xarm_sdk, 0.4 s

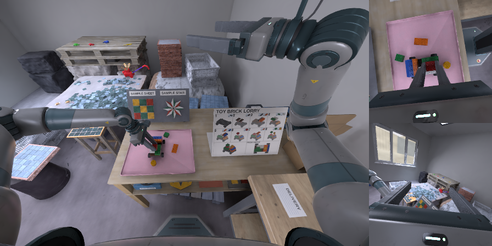R 552 -60 630, 64 76 -7, 77 -64 9, 128. L 521 178 94, 2 -35 -94, -100 -3 -1, 31. Head 0 47. Camera 135 1 712, 68 0 -73, 0 -100 0
right.set_servo_cartesian([552.3, -60.3, 629.6, 130.2, -83.6, 100.0])
right.set_gripper_position(850)
left.set_servo_cartesian([521.2, 178.1, 94.4, -179.7, -20.4, -88.3])
left.set_gripper_position(203)
head.move(0.1, 47.1)

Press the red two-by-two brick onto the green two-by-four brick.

right.set_servo_cartesian([552.4, -60.2, 629.6, 129.8, -83.6, 100.4])
left.set_servo_cartesian([521.3, 177.5, 87.1, -179.8, -20.5, -88.2])
left.set_gripper_position(0)
